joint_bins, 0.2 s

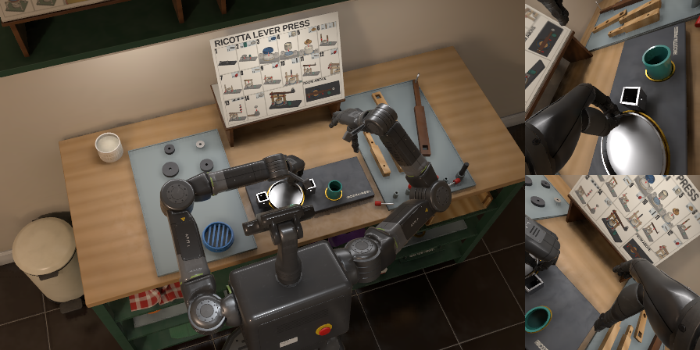R joints 77 66 -23 110 80 -99 18, 486 -358 182, 0 1 -100, 97 26 0, 96, tips 15 -12 123, 21 106 124, 4 106 125, -13 107 122, -28 104 102. L joints 113 1 -95 92 77 -59 45, 460 -183 42, -4 3 -100, -60 79 5, 0, tips 15 -39 124, 23 -52 125, 6 -51 126, -10 -43 55, -22 -42 51. Torso joints 146. Base. Camera -415 263 1708, 48 -18 -86, -34 -94 1

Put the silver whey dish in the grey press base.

128 128 128 128 128 128 128 255 128 128 128 128 128 128 128 128 128 128 128 128 128 128 128 128 128 128 128 128 128 128 0 128 129 128 128 125 128 128 126 128 128 128 128 128 128 128 128 128 128 128
